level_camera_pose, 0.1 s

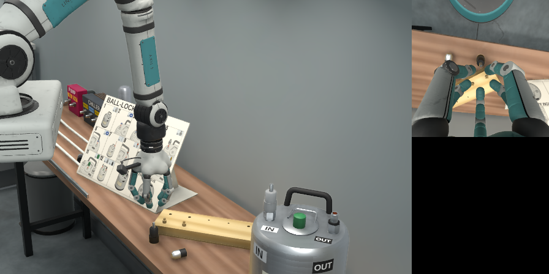R -134 722 1377, 0 100 0, 19 0 98, 38, tips 0 -27 146, 25 -9 146, 16 22 146, -16 22 147, -26 -8 147. Base. Camera 859, 1 36 93, 100 -2 0
R467680594500600500519500598038t500500500i500500500m500500500r500500500l500500500 B500500500

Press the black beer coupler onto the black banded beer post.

R467682594t500500501m500500499r500500499
